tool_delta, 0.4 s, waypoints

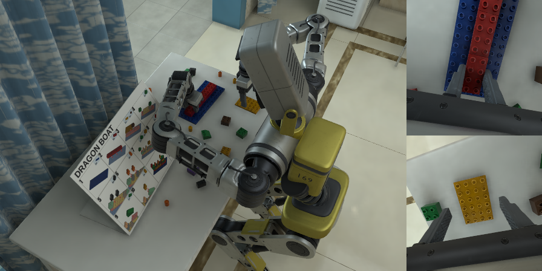R 178 1225 1144, 11 99 -7, -53 0 -85, 85. L -50 1245 1105, 15 96 24, 85 0 -53, 31. Base. Camera 1274, 0 79 61, 100 0 0

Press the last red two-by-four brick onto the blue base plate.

L499500501500500500490 B500500500
